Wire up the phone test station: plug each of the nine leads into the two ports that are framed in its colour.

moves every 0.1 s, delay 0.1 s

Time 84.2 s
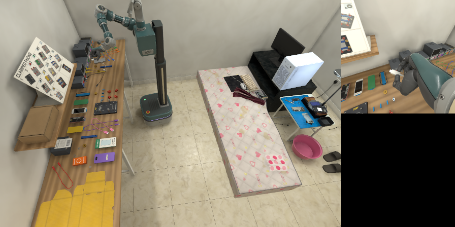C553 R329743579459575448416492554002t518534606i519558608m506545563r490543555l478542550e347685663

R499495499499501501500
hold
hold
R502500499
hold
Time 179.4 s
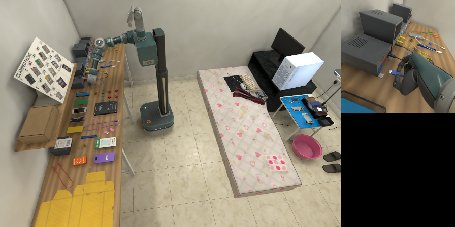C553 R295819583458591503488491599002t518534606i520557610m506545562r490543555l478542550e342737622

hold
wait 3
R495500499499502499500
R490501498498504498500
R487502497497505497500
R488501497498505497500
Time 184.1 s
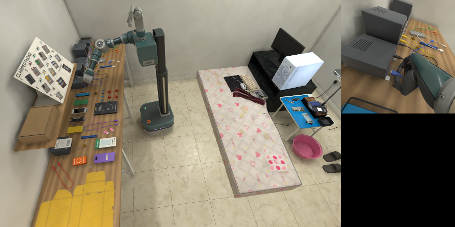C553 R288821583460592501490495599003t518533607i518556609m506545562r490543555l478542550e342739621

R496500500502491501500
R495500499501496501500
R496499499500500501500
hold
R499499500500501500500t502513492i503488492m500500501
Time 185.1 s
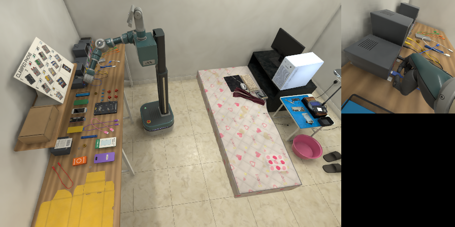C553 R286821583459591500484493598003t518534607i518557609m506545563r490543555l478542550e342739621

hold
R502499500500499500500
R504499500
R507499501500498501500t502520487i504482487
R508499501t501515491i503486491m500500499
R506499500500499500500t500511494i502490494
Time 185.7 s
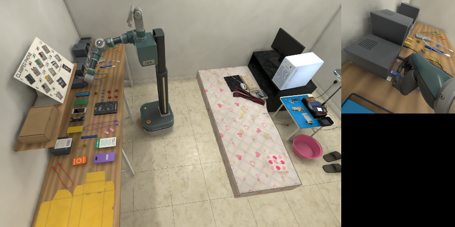C553 R288821583459591499481493598002t519534607i518557610m506545563r490543555l478542550e341738623

hold
hold
hold
hold
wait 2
R504498500501500500500
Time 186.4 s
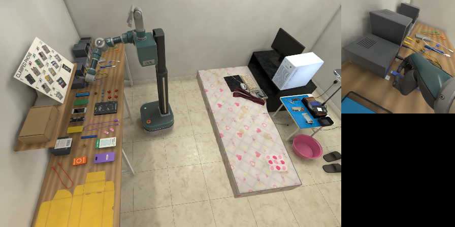C553 R288821583459591498481493598003t519534607i518557610m506545562r490543555l478542550e341738623

R509497501
R517496499501501501500
R525497496502501501500
R533501490502503501500
R535506485501504500500
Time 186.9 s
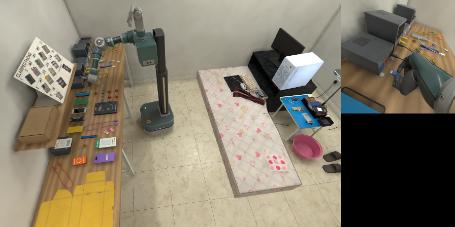C553 R297820582458591501483491598003t519534607i518557610m506545562r490543555l478542550e342737622

R529512485500504500500
R518515490
R509515496
R504512498500501500500
R501508499
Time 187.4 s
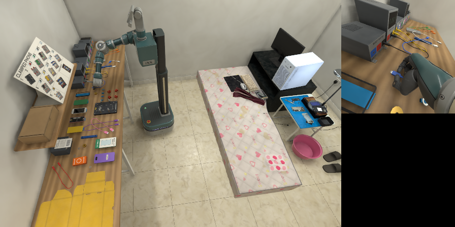C553 R306826577457590503488491599003t519534607i518557609m506545562r490543555l478542550e344743617

R501505500500500500500
Rt499513492i502488493m500500501
R501504500t500515491i503487492
Rt500517490i503485491
Rt500519489i503483490
R501500500500500500500t501520487i504482489
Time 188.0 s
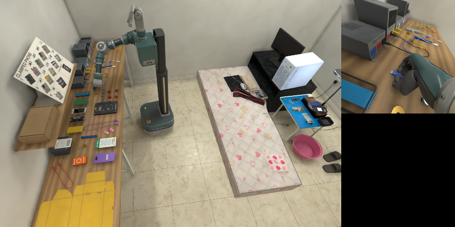C553 R306827577457590503487491599003t519533607i519557608m506545563r490543555l478542550e344743617

Rt500520487
hold
hold
R501499500
hold
hold
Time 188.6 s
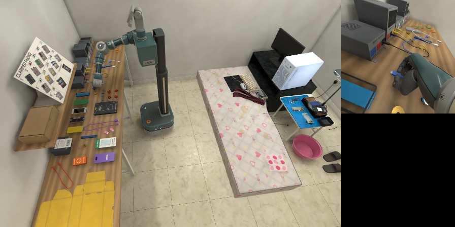C553 R305827577457590503487491599003t518534607i518557609m506545563r490543555l478542550e344743617

hold
Rt501519487
Rt500510494i502491495
Rt500499500i500499500
Ri500501500
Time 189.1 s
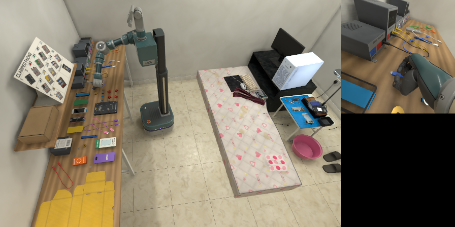C553 R305827577457590503487491599003t518534607i519557609m506545563r490543555l478542550e344743617

Rt500498500i499502500
Rt500497500i499503500
Rt500496500i499504500
Rt500495500i499507499m500499505r500499502l500499501
Rt500499500m500498507r500498506l501498505
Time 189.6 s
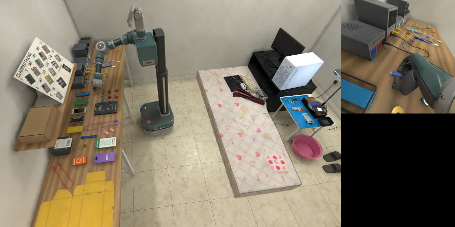C553 R305827577457590503487491599011t518528607i518563609m506544565r490542556l478541551e344743617

Ri500503499m500498508r500498504l500498504
Rt499501499m500500506r500499507l501499506
Rm500501504
Rr500499504l501500504
Rm500500502r500500502l500500502
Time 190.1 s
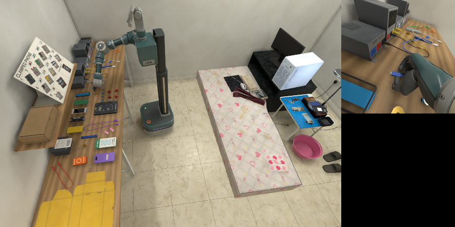C553 R305827577457590503487491599011t517529606i518565608m506544573r490540565l479539559e344743617

Rr500500502
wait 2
R501500499
R502497499
R504491498
R507486497
R509485496
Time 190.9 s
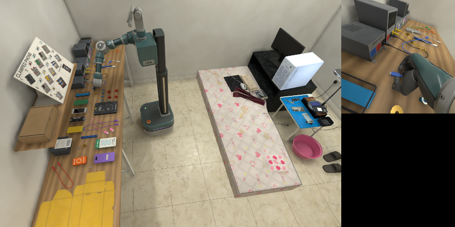C553 R307823576457590503487491599011t517529606i518565608m506543574r490541566l479539559e343741617

R510487495
R509490496500500499500
R507495497
hold
R502499499
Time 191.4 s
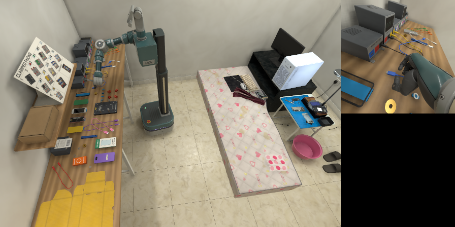C553 R310820575458591503487491599011t517529606i518565608m506543574r490541566l479539559e343738617

R501499499
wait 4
R498503502500496501500
R494507504500492501500
R491512506500490501500
R491515505500490500500
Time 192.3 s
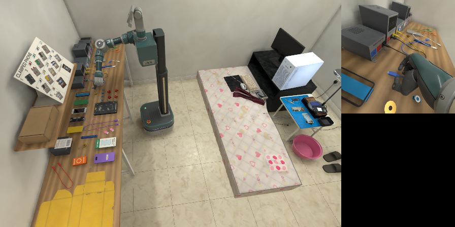C553 R307822576457590499478491597011t517529606i518565608m506543574r490541566l479539559e342739619

R495516504500493500500
R498514501e502514503
R500510499e502516503
R501506499e502513503
R501505500t500500501
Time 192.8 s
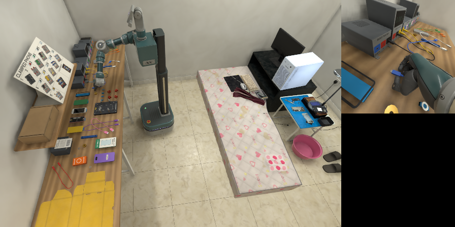C553 R306828577458590496472491596010t518530605i518565608m506543574r490541566l479539559e343744621

Rt499501502i500497500
Rt500503502i501495500
Ri501495500
Rt499503502i500495500
Ri500495500
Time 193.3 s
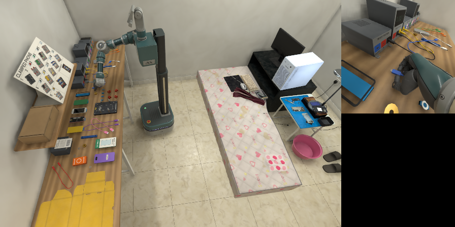C553 R306828577458590496472492596004t518533605i518560608m506543574r490541566l479539559e343744622

Rt499500502i500497500
Rt500502499i501495497m500500499r500500499
Rt500507497i502491494m500500497r500500497l500500498
Rt501511495i503488492l501500497
Rm500500497r500500497
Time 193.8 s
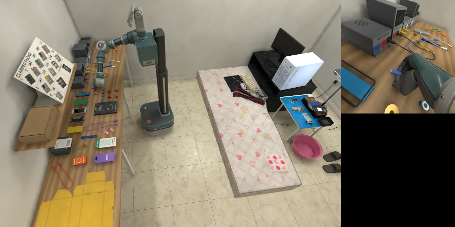C553 R306828577458590496472491596002t519535604i523558608m506543572r490540564l479540557e343744622

Rt500512495i501486492m500500497r500500497l501501498
Rm500500497r500500497l500500498
Rt501512495m500500497r500500497l500500498
hold
Rm500500497r500500497l500501498
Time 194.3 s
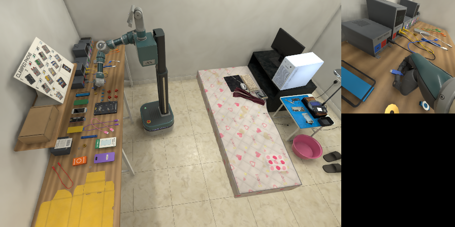C553 R306828577458590496472491596001t519535605i518558608m506544567r490540560l479540554e343744622

R501502501t502516492i504483489m500500497l500501498
R501500501t502517491m500500497l500501498
R501496501i504482489m500501498r499501498l500501498
R501489500m500501498
R499483501500501500500t501516491i503484490
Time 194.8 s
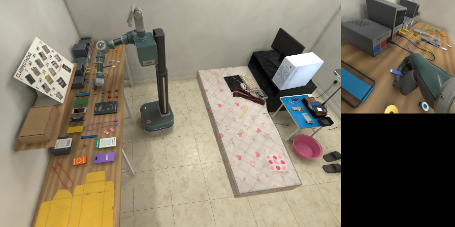C553 R305827577458591496472491596001t519535605i519557608m506544564r490541557l478541551e343743622

R493480503500503500500t501512494i502488493m500501498r500501499l500501499
R487483507500506500500t500507497i501492496
R482487510500508501500t501507496r500502499
R481493511500508501500i497492495
R483498510500507501500
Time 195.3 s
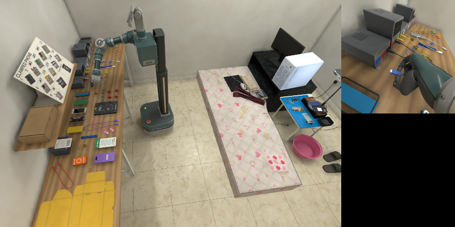C553 R298819581457590500482491598002t518535606i518557608m506545562r490543555l478542550e341739624

R489500507500505500500
R495500503
R500500500500501501500
hold
hold
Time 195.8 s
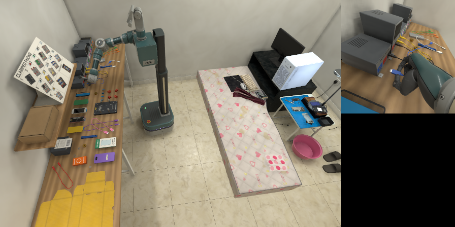C553 R295820583457590502487491599002t518535605i519557608m506545562r490543555l478542550e342740624

R501499500
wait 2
R498500499500500499500
R494501499499501499500
R489503498498501499500
R487503498497501499500
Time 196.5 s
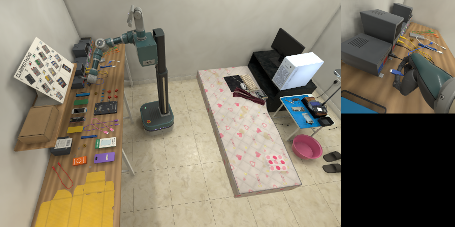C553 R293820583458591502488492599002t518535605i519557608m506545562r490543555l478542550e342741623

R488502498497501499500
R492502498498501499500
R497501499
hold
hold
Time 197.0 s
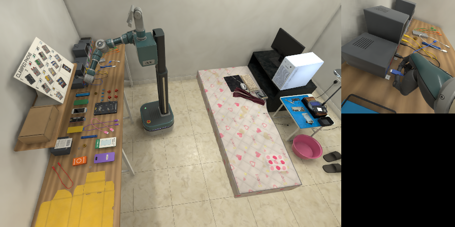C553 R289822583459591499489496599002t518535605i519557608m506545562r490543555l478542550e342742622

hold
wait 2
R499500499
R498500499499501499500
R497500498499502499500t502508496i501492496m500500501
R496499498500502499500
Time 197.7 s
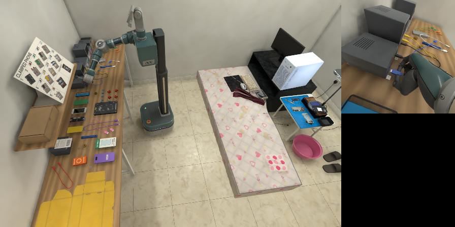C553 R287822582460592499491497600002t519535605i519557608m506545562r490543555l478542550e342742622

R496499499501502500500
R497499499500502500500
R498499500500502500500t502510495i501490495
R498499500t502512494i502488493
Rt502514492i502487492
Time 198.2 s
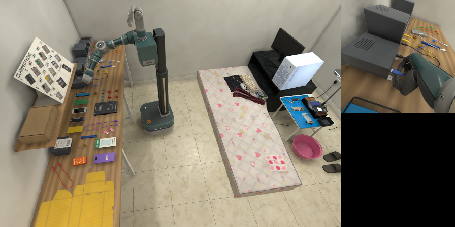C553 R287822582461592501493496600002t518535605i520557609m506545563r490543555l478542550e343743620

Rt503515491i502485490
Rt503517490i499483488
hold
Ri503484490
hold
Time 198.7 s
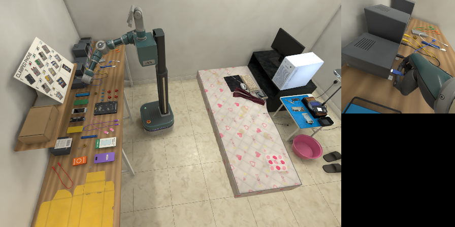C553 R286822582461592501493496600001t517535605i519557608m506545563r490543555l478542550e343743619

hold
R497498500500501501500t505521487i504481488
R495498500500503501500t505525482i505477483
R494498500500504500500t506526481i506476482
R493498500500503500500t506527480i506475482
